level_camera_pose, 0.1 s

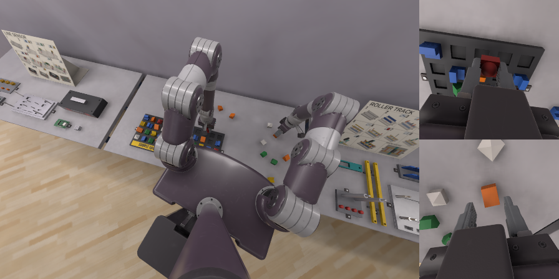R 451 816 367, 0 100 0, 82 0 57, 48. L -14 806 383, 1 100 0, 95 -1 -31, 29. Base. Camera 886, 0 93 36, 100 0 0
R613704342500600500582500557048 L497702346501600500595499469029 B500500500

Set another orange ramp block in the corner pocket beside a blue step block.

R613706342500600500578500562048 L492702345500600500596500472017
